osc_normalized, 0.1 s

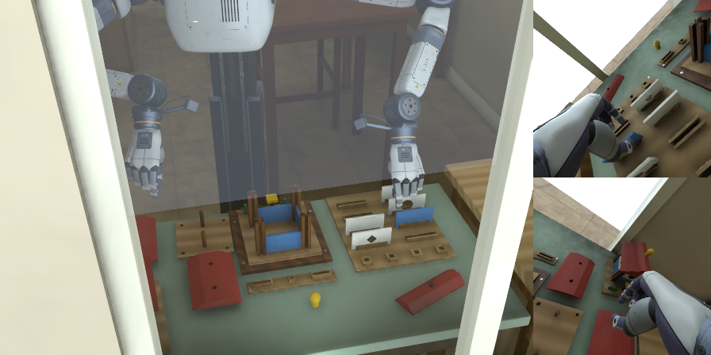R 548 -108 200, 0 0 -100, 100 0 0, 11, tips 15 28 125, 15 65 125, 6 43 74, -10 40 66, -21 39 59. L 433 458 90, 0 1 -100, -100 -6 0, 17, tips 15 -24 124, 15 -69 125, 7 -43 74, -10 -40 66, -21 -39 60. Base. Camera 1729 257 1066, -81 -8 -57, -6 100 -4

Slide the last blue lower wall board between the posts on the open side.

[0.000, 0.000, 0.000, 0.000, 0.000, 0.000, 0.77, 0.000, 0.000, 0.000, 0.000, 0.000, 0.000, 0.000, 0.000, 0.000, 0.000, 0.000, 0.000, 0.000, 0.000, 0.000, -0.004, 0.047, -0.024, -0.003, 0.000, 0.074, 0.65, 0.000, 0.000, 0.000, 0.000, 0.000, 0.000, 0.000, 0.000, 0.000, 0.000, 0.000, 0.000, 0.000, 0.000, 0.000, 0.000, 0.000, 0.000]
